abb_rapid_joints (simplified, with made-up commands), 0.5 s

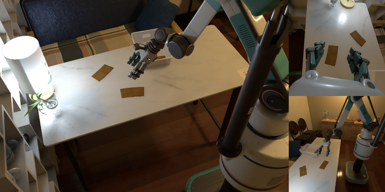R joints -25 45 156 32 66 123, 576 385 919, 17 61 -78, 96 -27 0, 83. Torso joints 167. Camera -417 652 1926, 61 -20 -77, -34 -94 -3
MoveAbsJ [-24.8,45.1,156.2,31.6,65.6,123.4], v10, fine, tool0;
g_MoveTo 82.9;
Set_torso [166.8];

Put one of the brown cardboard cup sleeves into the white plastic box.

MoveAbsJ [-24.7,44.9,156.0,31.6,65.6,123.4], v30, fine, tool0;
Set_torso [143.4];
